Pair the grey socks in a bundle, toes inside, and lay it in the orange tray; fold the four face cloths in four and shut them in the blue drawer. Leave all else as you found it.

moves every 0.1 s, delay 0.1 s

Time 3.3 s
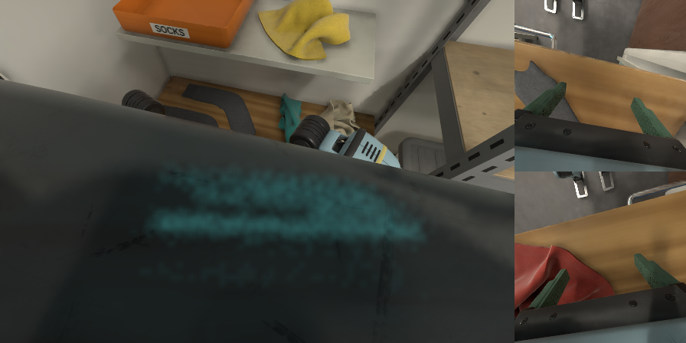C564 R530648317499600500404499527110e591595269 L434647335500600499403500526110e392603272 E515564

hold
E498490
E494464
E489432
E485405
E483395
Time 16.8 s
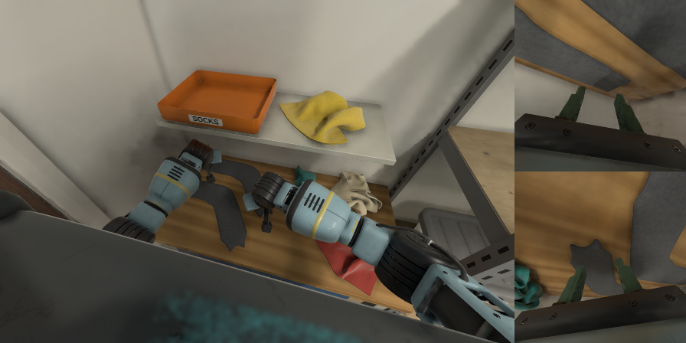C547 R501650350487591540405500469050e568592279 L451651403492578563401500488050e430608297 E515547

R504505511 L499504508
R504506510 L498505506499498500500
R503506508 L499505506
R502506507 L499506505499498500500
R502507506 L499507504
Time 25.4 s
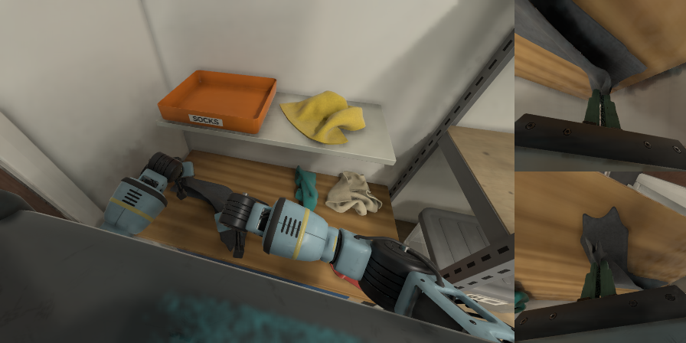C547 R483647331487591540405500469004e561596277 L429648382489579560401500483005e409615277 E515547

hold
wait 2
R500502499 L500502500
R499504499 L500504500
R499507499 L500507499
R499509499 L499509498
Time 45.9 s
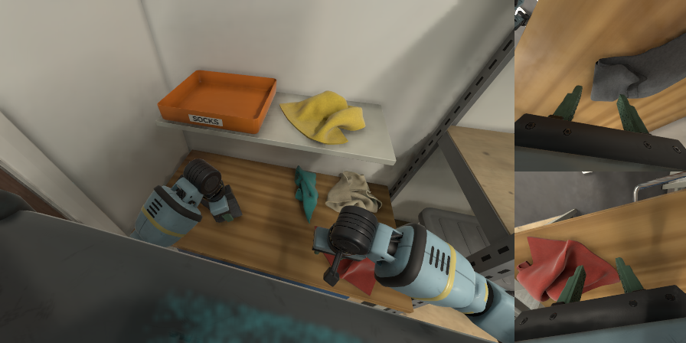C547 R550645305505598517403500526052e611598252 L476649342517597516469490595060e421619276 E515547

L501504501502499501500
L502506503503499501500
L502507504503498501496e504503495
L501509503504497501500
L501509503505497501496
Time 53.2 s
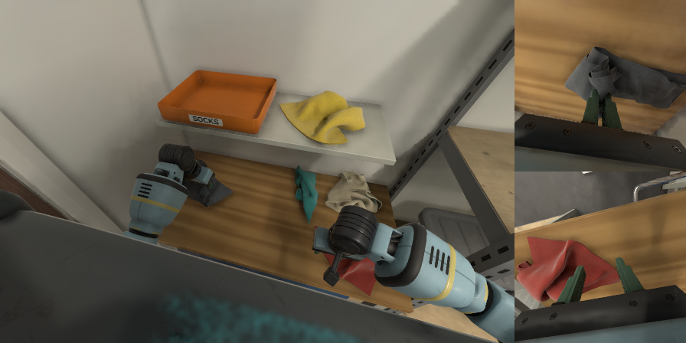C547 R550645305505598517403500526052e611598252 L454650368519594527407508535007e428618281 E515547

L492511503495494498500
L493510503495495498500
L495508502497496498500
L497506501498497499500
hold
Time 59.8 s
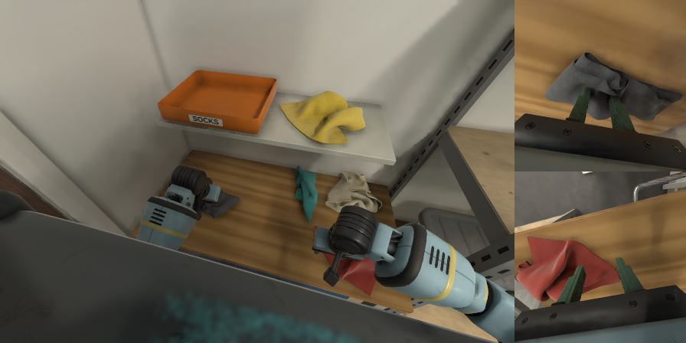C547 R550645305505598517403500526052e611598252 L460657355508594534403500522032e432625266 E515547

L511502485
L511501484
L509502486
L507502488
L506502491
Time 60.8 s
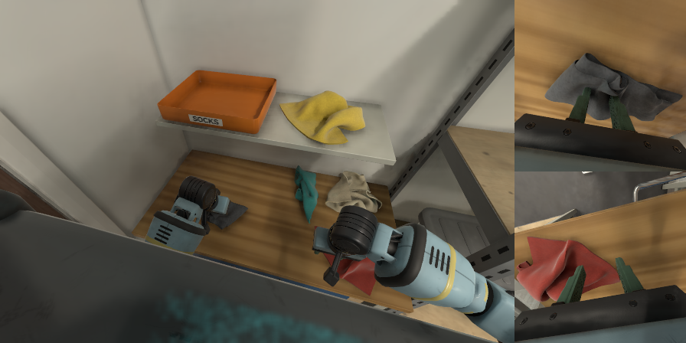C547 R550645305505598517403500526052e611598252 L467657346508594534403500522032e434627260 E515547

L500491499
L498486500
L495483502
L490486503499501499500
L486491504498502499500
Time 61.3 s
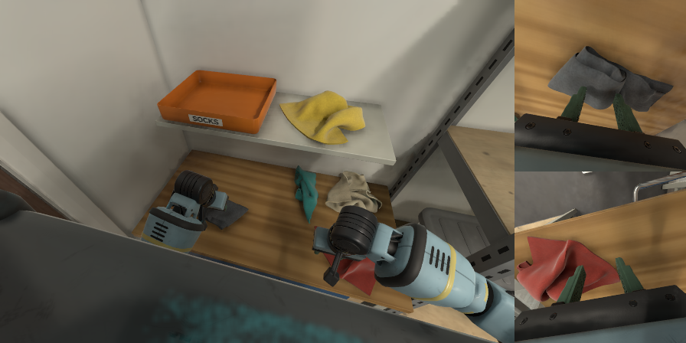C547 R550645305505598517403500526052e611598252 L465650347508594533403501523046e433626262 E515547

L480495507498502499500
L476497509498501499500
L474498509497501499500
L475499508497501499500
L476502508498501499500
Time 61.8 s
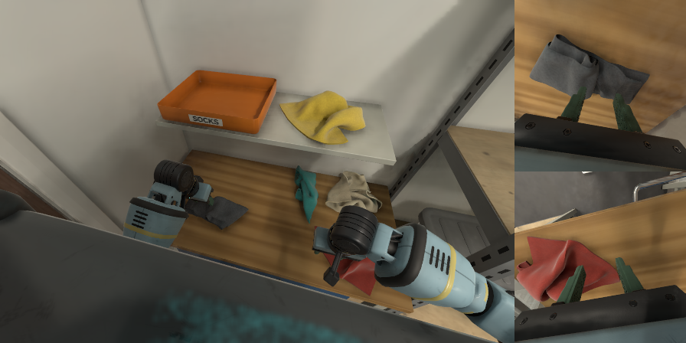C547 R550645305505598517403500526052e611598252 L452648351511595528403504526046e426624267 E515547

L478504507498501499500
L480504506498500499500
L483504505498500499500
L488504504499500499500
L492503503
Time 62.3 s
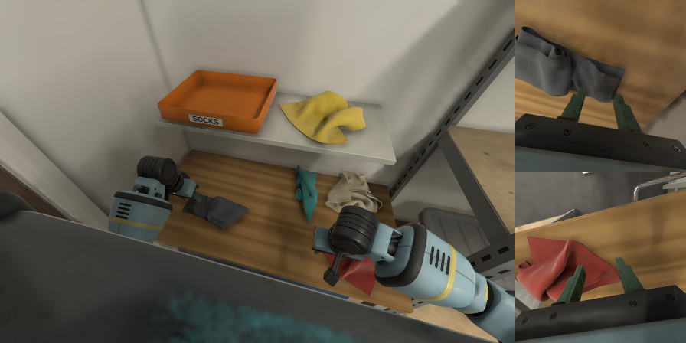C547 R550645305505598517403500526052e611598252 L442650354514596525404507526046e422622269 E515547

hold
L499501500
hold
L500500500499500500500
hold
L500500500
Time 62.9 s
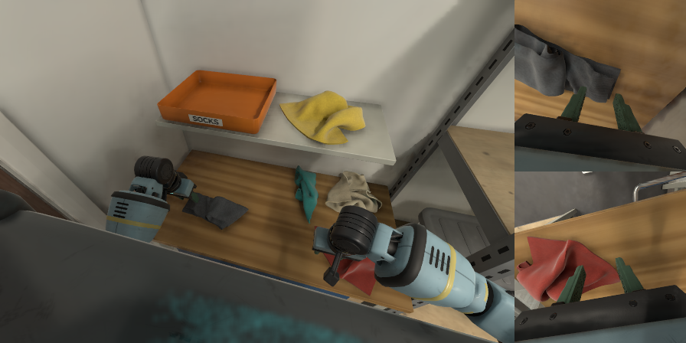C547 R550645305505598517403500526052e611598252 L441650354514596525404507526046e421622269 E515547

hold
hold
L500501502
L499503504
L499505506499500500500
L499506508498500499500
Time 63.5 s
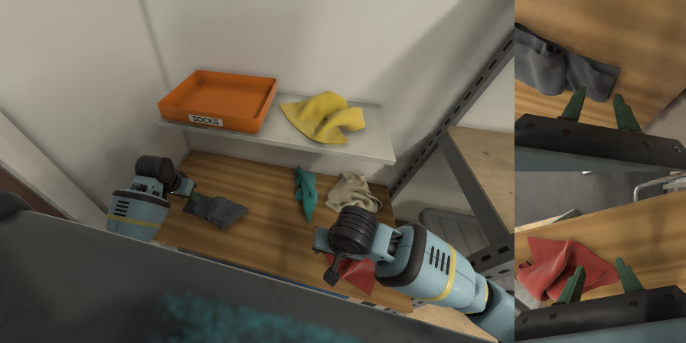C547 R550645305505598517403500526052e611598252 L441651355514596524404507526046e421622270 E515547

L499507508
L498508507499500499500
L499510504498500500500
L499510502499500500500
L500510500
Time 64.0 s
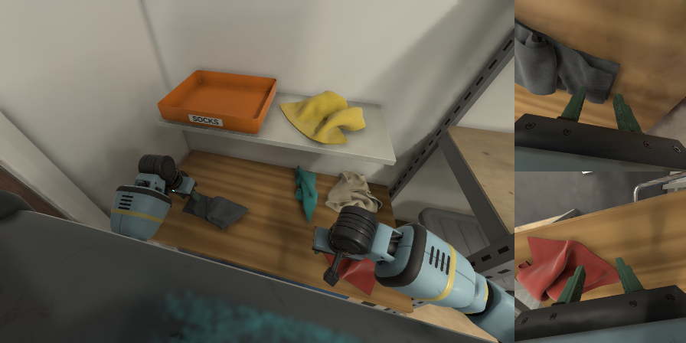C547 R550645305505598517403500526052e611598252 L440656359515597521404509526046e422621273 E515547

L500509499
L500506500
L500504500
hold
L500501500
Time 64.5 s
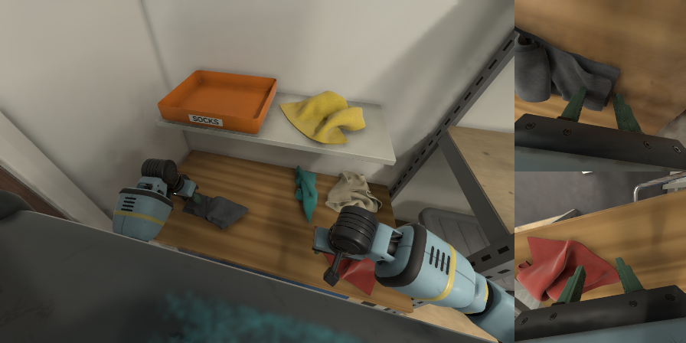C547 R550645305505598517403500526052e611598252 L440659359515597521404509526046e422621273 E515547

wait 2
L501501500499500500497
hold
L502501500500500499497
hold
L502501499500500499497
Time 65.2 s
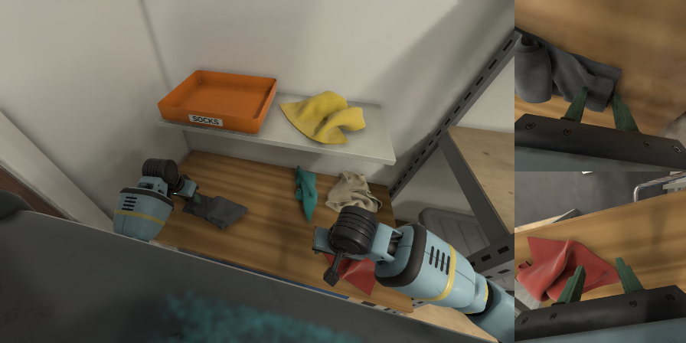C547 R550645305505598517403500526052e611598252 L440659359516597521404510526041e422621273 E515547

hold
L502501499500500499497
hold
L502501500499500499497
L503501500
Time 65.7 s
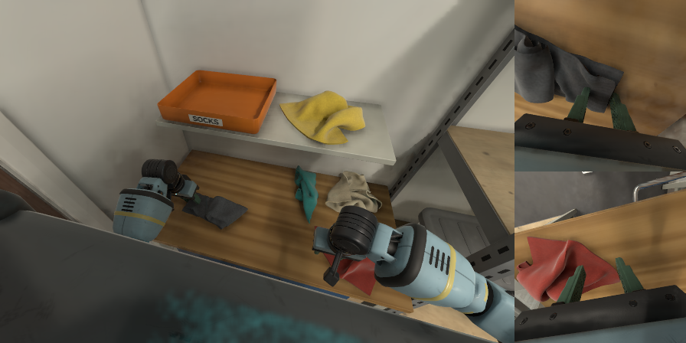C547 R550645305505598517403500526052e611598252 L441659359517596521404511526032e423621273 E515547

L502501500500500500497
L503501499
L502501499500500499497
L502501500
L501500500500500499497
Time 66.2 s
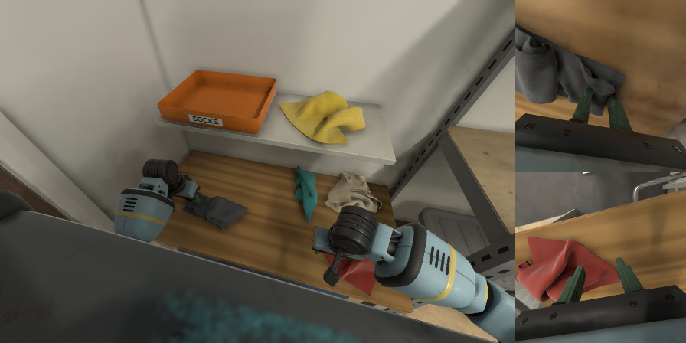C547 R550645305505598517403500526052e611598252 L442659358518596520404512525026e423621272 E515547

L502500500
L501501500500500500497
L502501500
L501500500500500499497
L501500500
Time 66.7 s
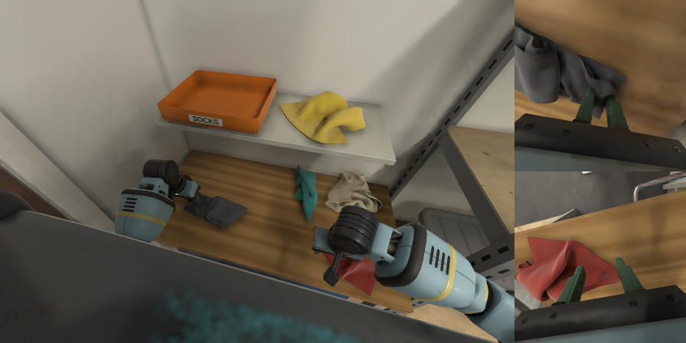C547 R550645305505598517403500526052e611598252 L443659358518596520404513526018e423621272 E515547

L501501500499500500497
L502501499499500500500
L502501499500500499497
hold
L501500500500500500497
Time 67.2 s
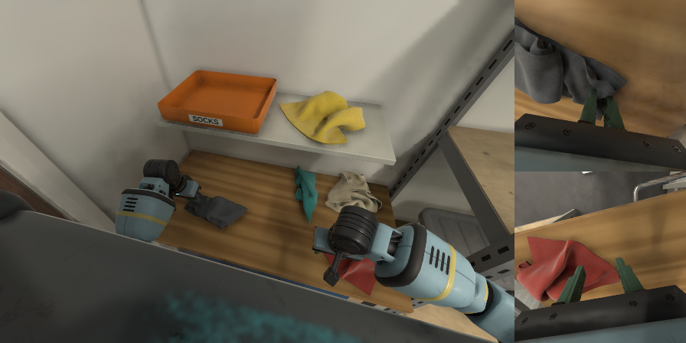C547 R550645305505598517403500526052e611598252 L444659358520596520404515525012e424621272 E515547

hold
L501501500500500500497
hold
hold
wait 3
L500498500
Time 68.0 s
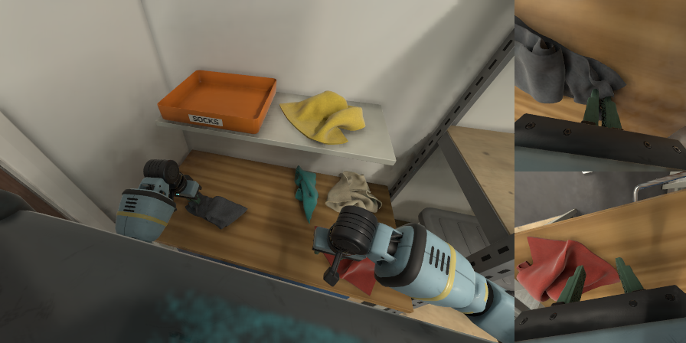C547 R550645305505598517403500526052e611598252 L444659358520596520404515525007e424622272 E515547

L500495500501500500500
L501491500502500501500
L502488499503500502500e503502498
L503486498503500503500e504502497
L504485498503500503500
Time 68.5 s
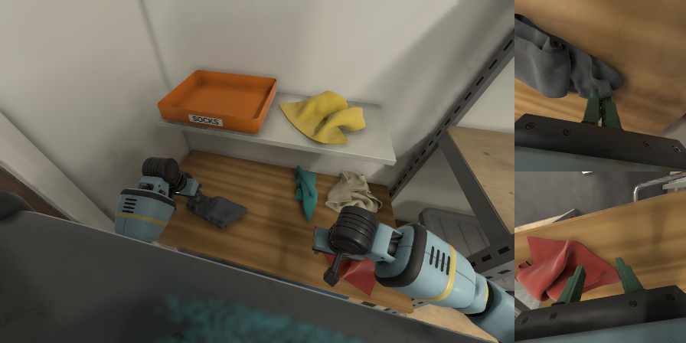C547 R550645305505598517403500526052e611598252 L445654357517596523404511526007e424622271 E515547

L506484498504500503500
L506486497504499504500
L508486496505499504500
L510487496505500504500
L511491496503500504500
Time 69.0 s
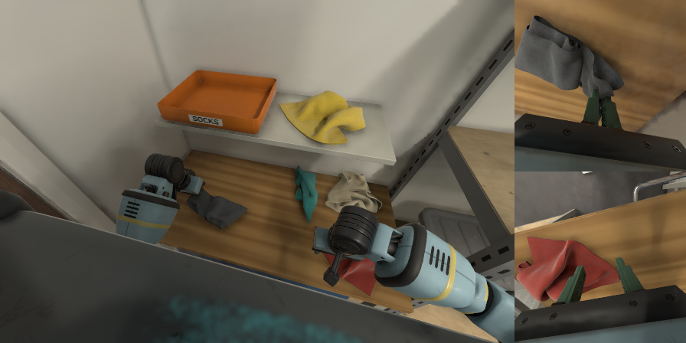C547 R550645305505598517403500526052e611598252 L449646356510594532403502526007e426623269 E515547

L512494496502500504500
L513495495502500505500
L513496495502500506500
L514497495502500505500
L515497495501500505500
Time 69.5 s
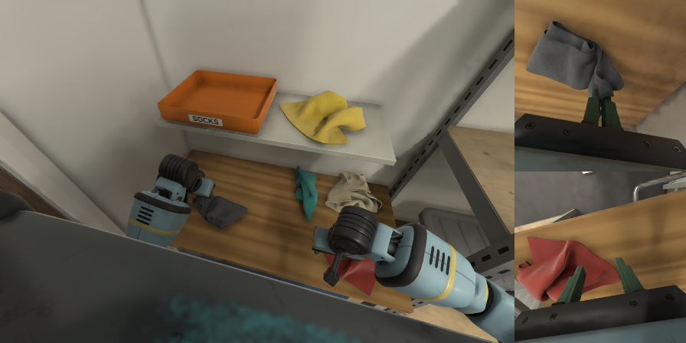C547 R550645305505598517403500526052e611598252 L456643353501594535404492526006e429624269 E515547

L515499495501500506500
L514502495501500506500
L514505495500500505500
L514506495500500505500
L513508496500500506500
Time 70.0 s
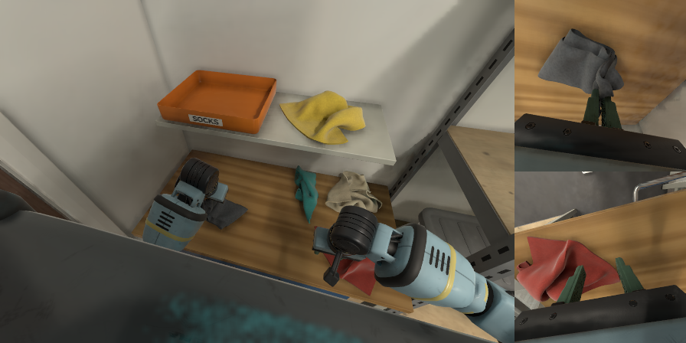C547 R550645305505598517403500526052e611598252 L464644350492593536405481525006e434624269 E515547

L512508496500500506500
L512508496499499507500
L512509496499499507500
L510509497499499506500
L507507498499499506500
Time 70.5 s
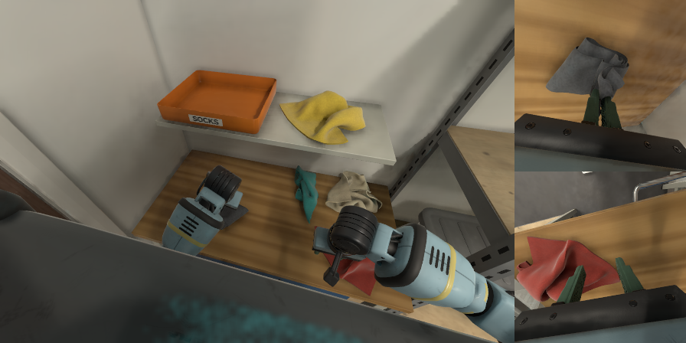C547 R550645305505598517403500526052e611598252 L470649348479592535408470524006e439624271 E515547

L505505498499500504500
L504504499499500502500
hold
L501501500500500501500
hold
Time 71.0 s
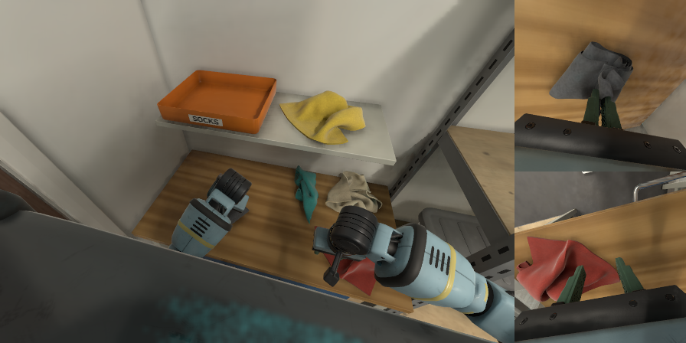C547 R550645305505598517403500526052e611598252 L472651348475591534409466524006e441624271 E515547

hold
L502500499500500499524
L505501499500500497500
L508502498500500495500
L510501497499500494500
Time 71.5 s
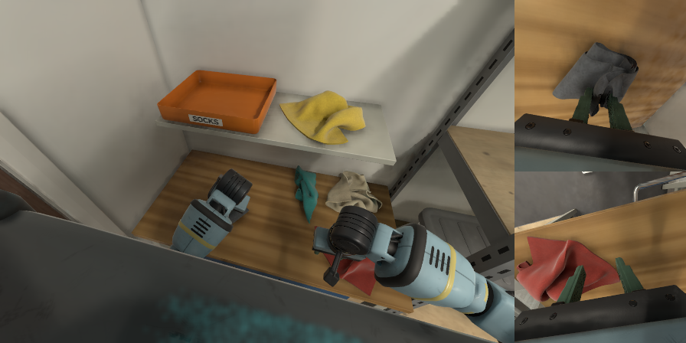C547 R550645305505598517403500526052e611598252 L474652347479592534408470524030e442624270 E515547

L513501496499500493500
L515501496500501492500
L515502496500501492500
L513501496500500491500
L510498497501500492500
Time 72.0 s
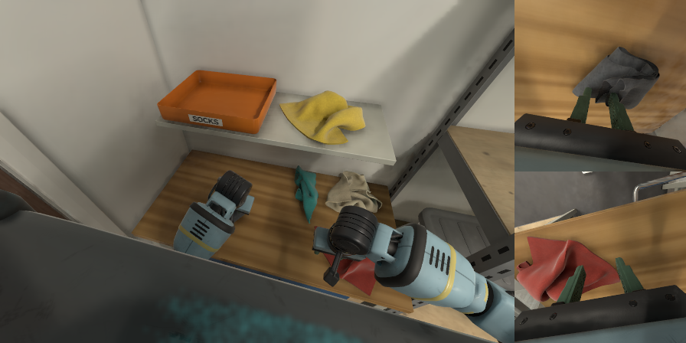C547 R550645305505598517403500526052e611598252 L482652345493594533405484525030e444625267 E515547

L506495498501501494500
L504492498501501495500
L503491499501500496500
L502492499500500497500
L500494500500500498500
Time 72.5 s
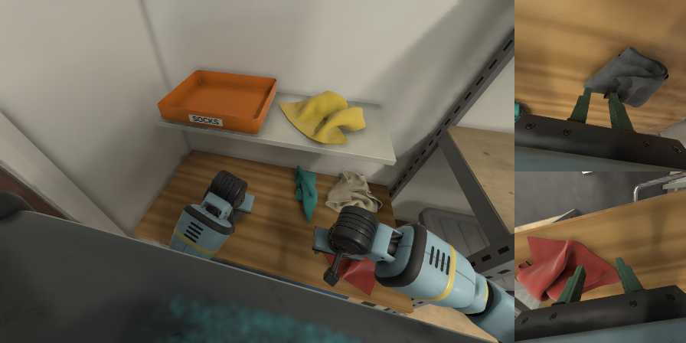C547 R550645305505598517403500526052e611598252 L484648344502594534404492526030e445625266 E515547

L500496500
hold
L500500500
hold
L499500500500500500540
L497499500500500499540
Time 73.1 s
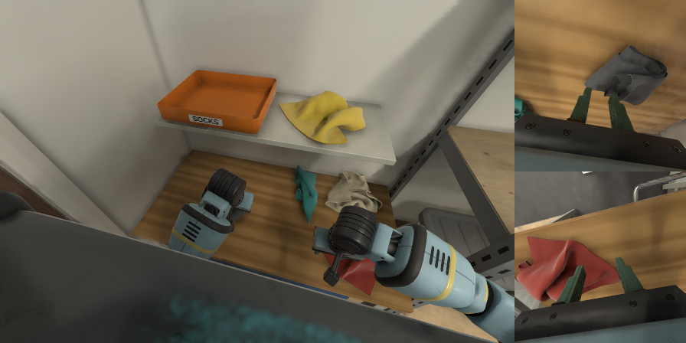C547 R550645305505598517403500526052e611598252 L484647344502594535404493526032e445625266 E515547

L494497501501500498540
L490496501502500496537
L486495502502500495500
L483496503502500494500
L482497503503500494500
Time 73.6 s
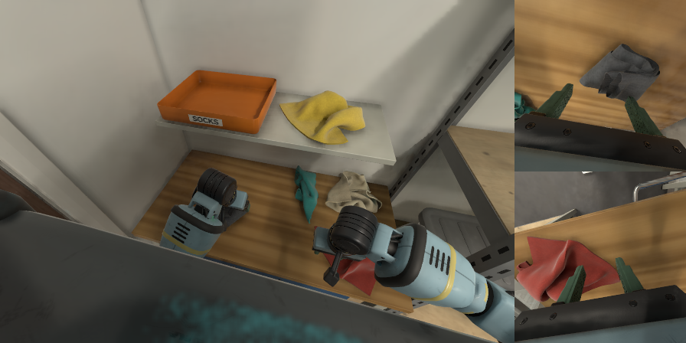C547 R550645305505598517403500526052e611598252 L479645345508592537403499526090e440626263 E515547

L482500503503500494500
L482502503503500494500
L484503504502500494500
L486503503502500495500
L490503502502500497500
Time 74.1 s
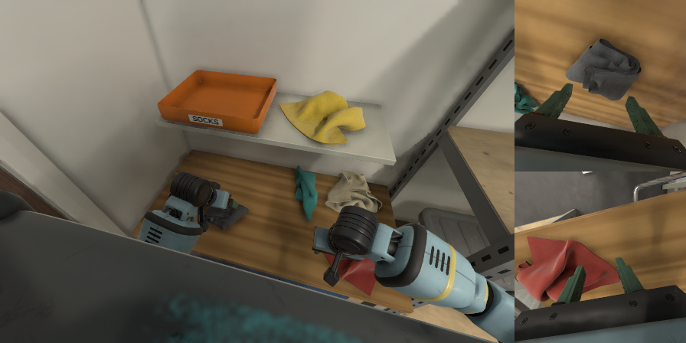C547 R550645305505598517403500526052e611598252 L470646347519589542404509526090e432627258 E515547

L494502502501500498500
L497501501
hold
hold
hold
L501501499500502501520
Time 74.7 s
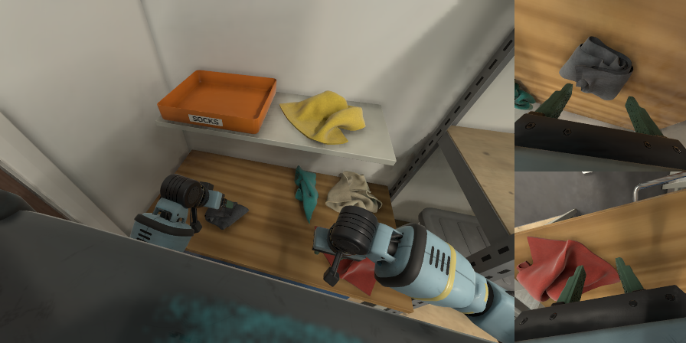C547 R550645305505598517403500526052e611598252 L467646347521588543404511526090e431627257 E515547

L502502498501504502500
L502504497501507503500
L502505496502510504500
L503507496502512504500
L503508497502512504500
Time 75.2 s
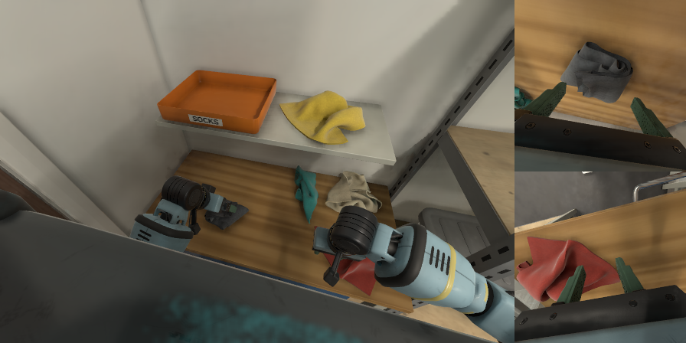C547 R550645305505598517403500526052e611598252 L468648346522588542408505538110e427626256 E515547

L502509498501509504500
L502511499501505502500
L501512499
L501513499
L501513499
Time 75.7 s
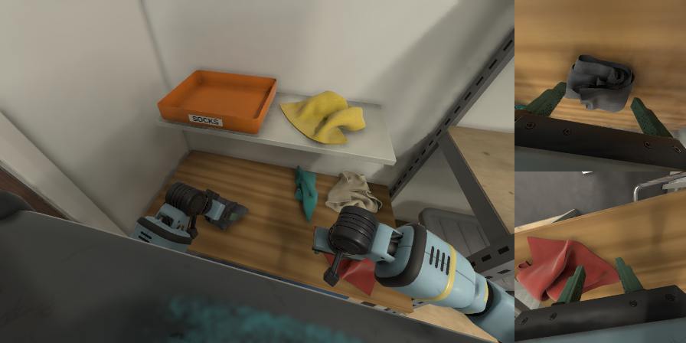C547 R550645305505598517403500526052e611598252 L469654345523588541413500549110e425626255 E515547

L500512499
L500508500
L501506500
hold
L500501500
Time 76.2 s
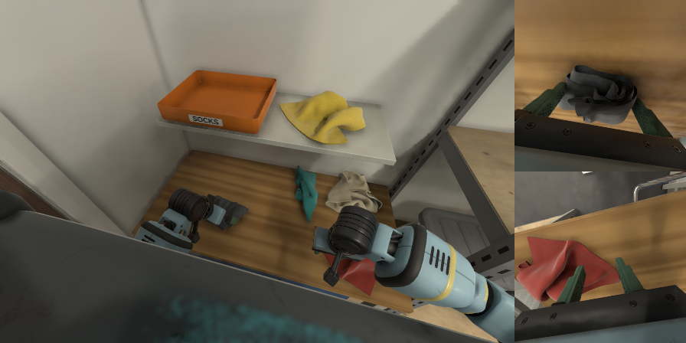C547 R550645305505598517403500526052e611598252 L469659345523588541413501548110e425626254 E515547

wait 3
L500501500500500501500
hold
L500501500500500501497
L500501501499500501500
L500501501498500501497
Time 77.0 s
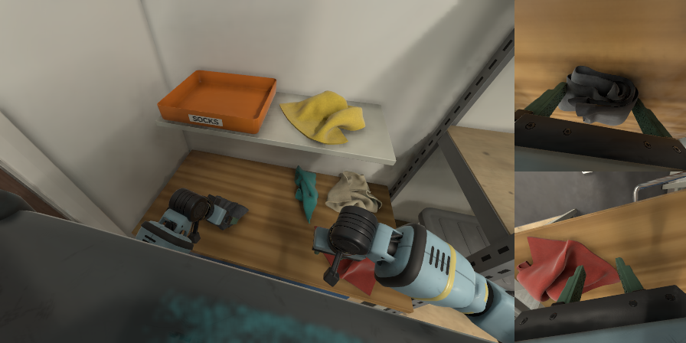C547 R550645305505598517403500526052e611598252 L469659345523588541412500548107e425626255 E515547

L500501501497500502500
L500501502496500503497
L500501502494500504500
L501501503494500504497
L501501503494500504500
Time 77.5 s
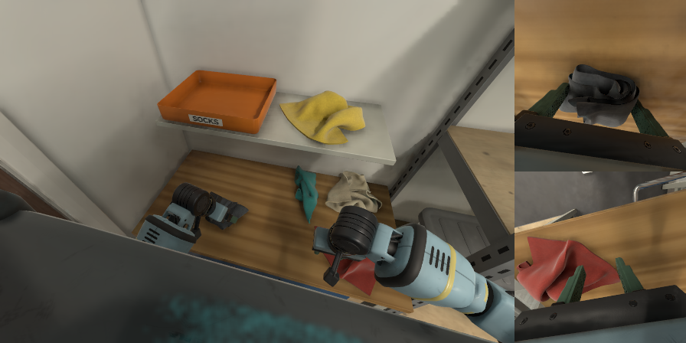C547 R550645305505598517403500526052e611598252 L470659345519592533413501548098e427626260 E515547

L501501502493500504497
L501501502494500504500
L501500502495500504497
L500500501496500503500
L500500501498500501497
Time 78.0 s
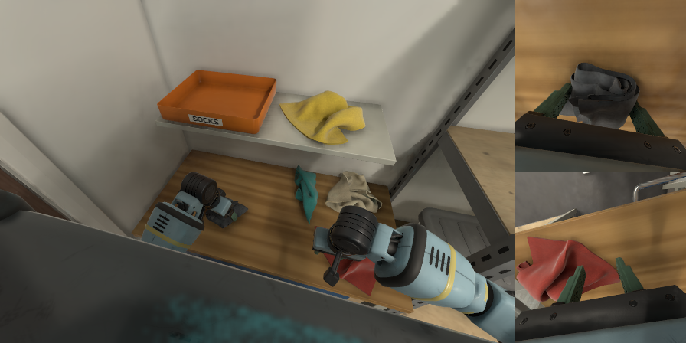C547 R550645305505598517403500526052e611598252 L470659346513597522413500548093e430624267 E515547

hold
L500500500500500501497
hold
L500501500500500500497
hold
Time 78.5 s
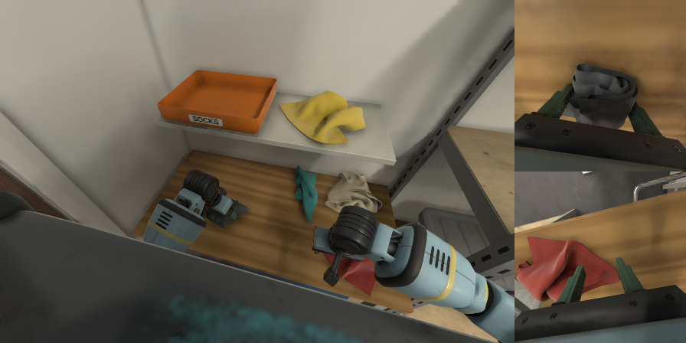C547 R550645305505598517403500526052e611598252 L470659346512597521413500548084e430624268 E515547

L500501500500500500497
hold
L500500500500500500497
hold
L500500500500500500497
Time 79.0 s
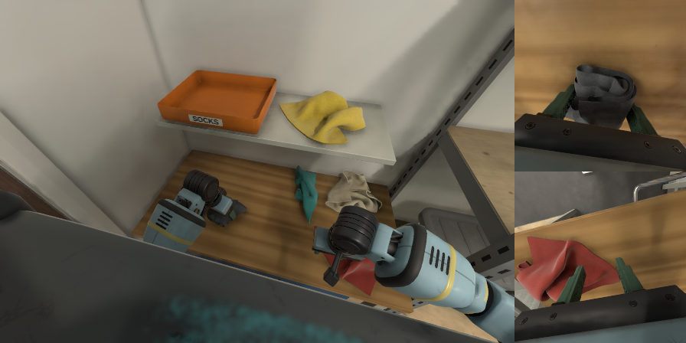C547 R550645305505598517403500526052e611598252 L470659346512597521413500548078e430624268 E515547

hold
L500501500500500500497
hold
L500500500500500500497
hold
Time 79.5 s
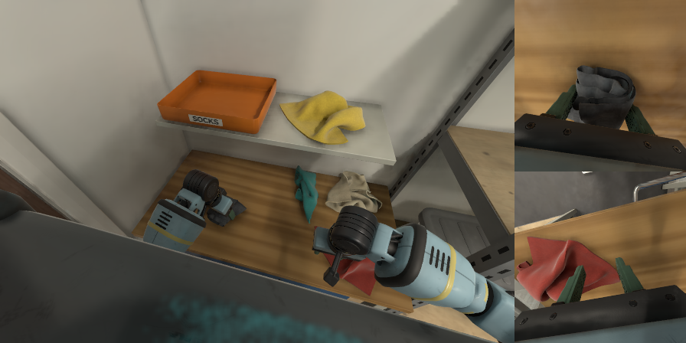C547 R550645305505598517403500526052e611598252 L470659346512597521413500548069e430624268 E515547

L500500501500500501497
hold
L500501500500500500497
hold
L500500500500500500497
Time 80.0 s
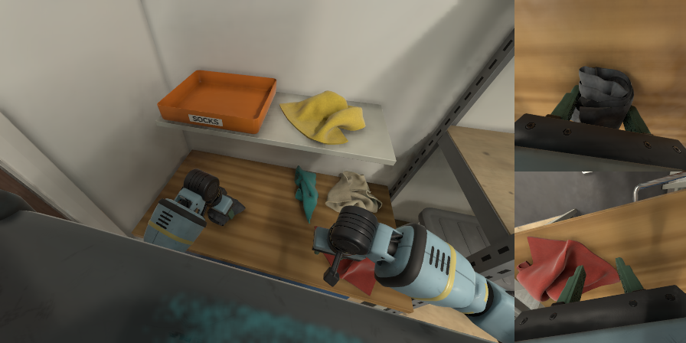C547 R550645305505598517403500526052e611598252 L470659346512597521413500548064e430624268 E515547

hold
L500500500500500500497
hold
L499501500500500500497
hold
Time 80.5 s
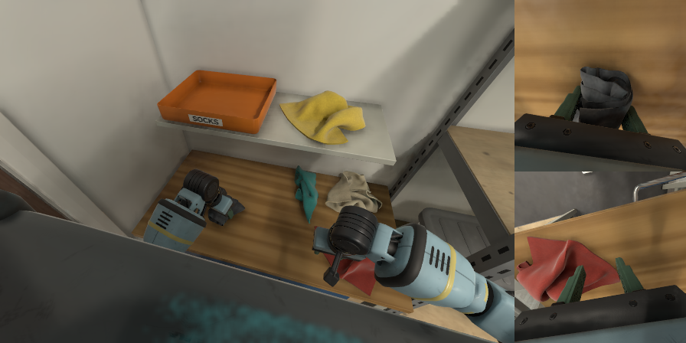C547 R550645305505598517403500526052e611598252 L470659346512597521413500549055e430624268 E515547

L500500500500500500497
L500500500
L500501500500500500497
hold
L500500500500500500497
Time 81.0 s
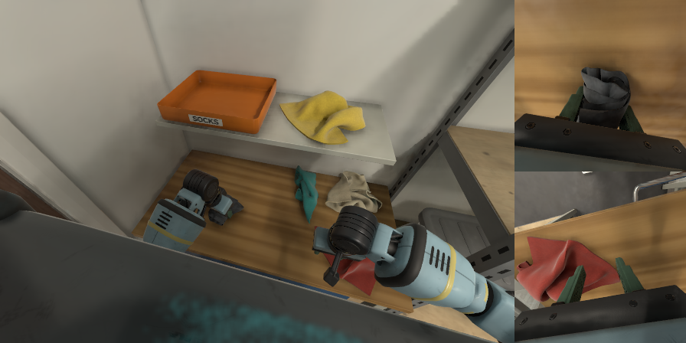C547 R550645305505598517403500526052e611598252 L470659346512597521413500549049e430624268 E515547

hold
L500500500500500500497
hold
L500501500500500501497
hold
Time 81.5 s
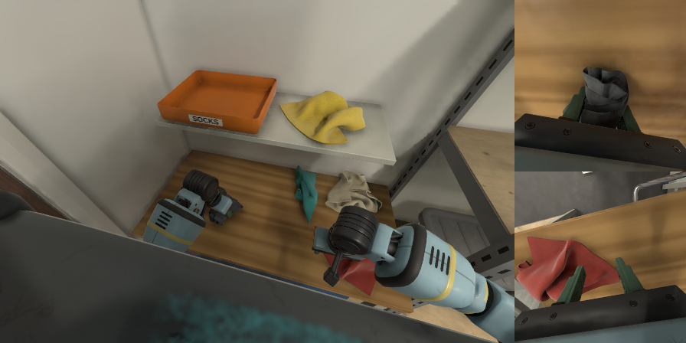C547 R550645305505598517403500526052e611598252 L470659346512597521413500549041e430624268 E515547

hold
hold
hold
L500500500500500500505
hold
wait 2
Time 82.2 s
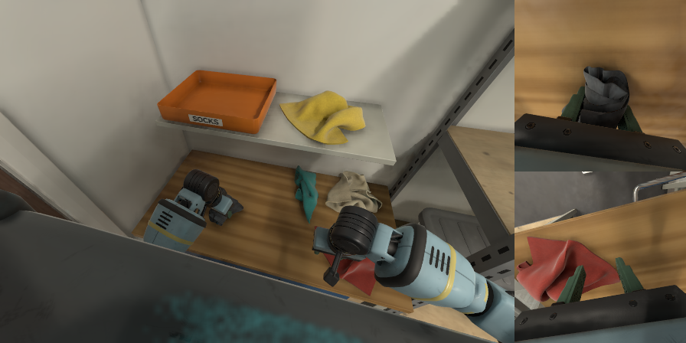C547 R550645305505598517403500526052e611598252 L470659346512597521413500549046e430624268 E515547

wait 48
L500500500500500500496
hold
L500501500500500500496
hold
L500500500500500500496
hold
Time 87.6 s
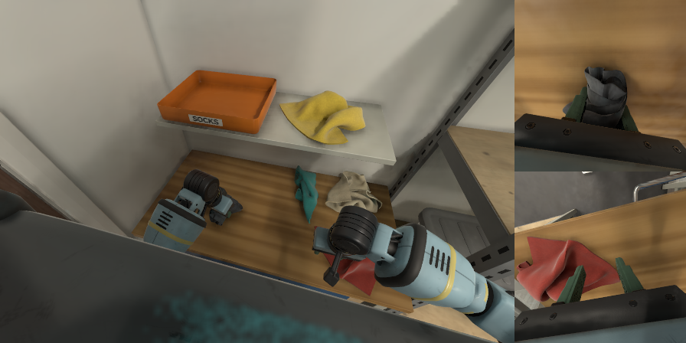C547 R550645305505598517403500526052e611598252 L470659346512597521413500549036e430624268 E515547

L500501500500500500496
hold
L500501500500500500496
hold
hold
